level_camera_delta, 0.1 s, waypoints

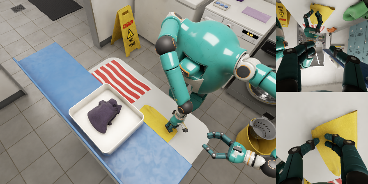R 226 958 383, -8 100 -5, -90 -9 -43, 13, tips 0 -16 144, 12 15 145, -12 15 145. L 339 773 245, -77 37 53, -56 0 -83, 40, tips 0 29 146, 12 -28 146, -12 -28 147. Base. Camera 1809, 2 83 55, 100 -2 0

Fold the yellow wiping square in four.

R495500508500479501511t500495502i500506502m500506502 L500501500500500500499t500500500i500500500m500500500 B500500500
